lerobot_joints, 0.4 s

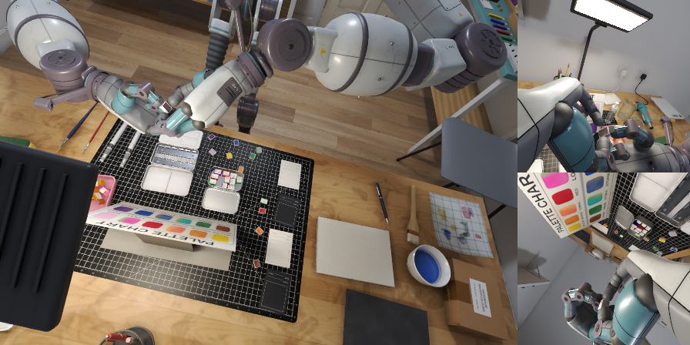R joints 59 47 -48 111 141 -37 94, 638 -1 261, 7 77 64, 8 63 -77, 3, tips 24 41 133, 27 74 136, 9 56 78. L joints 93 55 -74 129 42 -43 102, 645 -4 250, 0 -77 -64, -100 0 0, 11, tips 25 -36 133, 26 -80 135, 9 -55 93. Torso joints 421. Base. Camera 947 178 654, -49 5 -87, -21 96 17
{"right_j1.pos": 59.0, "right_j2.pos": 47.5, "right_j3.pos": -47.5, "right_j4.pos": 111.2, "right_j5.pos": 141.2, "right_j6.pos": -36.6, "right_j7.pos": 94.3, "right_grip.pos": 3, "right_thumb_x.pos": 24.3, "right_thumb_y.pos": 41.1, "right_thumb_z.pos": 133.3, "right_index_x.pos": 26.6, "right_index_y.pos": 74.1, "right_index_z.pos": 135.6, "right_middle_x.pos": 9.0, "right_middle_y.pos": 55.5, "right_middle_z.pos": 78.4, "left_j1.pos": 92.9, "left_j2.pos": 55.2, "left_j3.pos": -74.1, "left_j4.pos": 128.8, "left_j5.pos": 42.4, "left_j6.pos": -43.1, "left_j7.pos": 102.5, "left_grip.pos": 9, "left_thumb_x.pos": 24.6, "left_thumb_y.pos": -36.3, "left_thumb_z.pos": 133.1, "left_index_x.pos": 25.9, "left_index_y.pos": -80.4, "left_index_z.pos": 134.9, "left_middle_x.pos": 8.9, "left_middle_y.pos": -54.5, "left_middle_z.pos": 92.6, "t1.pos": 421.3, "forward.pos": 0.0, "left.pos": 0.0, "turn_left.pos": 0.0}

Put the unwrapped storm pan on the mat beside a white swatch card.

{"right_j1.pos": 59.0, "right_j2.pos": 47.6, "right_j3.pos": -47.5, "right_j4.pos": 111.3, "right_j5.pos": 141.1, "right_j6.pos": -36.5, "right_j7.pos": 94.4, "right_grip.pos": 0, "right_thumb_x.pos": 25.1, "right_thumb_y.pos": 46.7, "right_thumb_z.pos": 130.8, "right_index_x.pos": 28.1, "right_index_y.pos": 66.8, "right_index_z.pos": 132.2, "right_middle_x.pos": 9.0, "right_middle_y.pos": 55.5, "right_middle_z.pos": 78.3, "left_j1.pos": 92.9, "left_j2.pos": 55.3, "left_j3.pos": -74.1, "left_j4.pos": 128.8, "left_j5.pos": 42.4, "left_j6.pos": -43.0, "left_j7.pos": 102.4, "left_grip.pos": 5, "left_thumb_x.pos": 24.1, "left_thumb_y.pos": -39.8, "left_thumb_z.pos": 133.0, "left_index_x.pos": 26.4, "left_index_y.pos": -76.9, "left_index_z.pos": 134.9, "left_middle_x.pos": 8.9, "left_middle_y.pos": -54.7, "left_middle_z.pos": 92.2, "t1.pos": 421.3, "forward.pos": -0.1, "left.pos": 0.2, "turn_left.pos": 0.0}
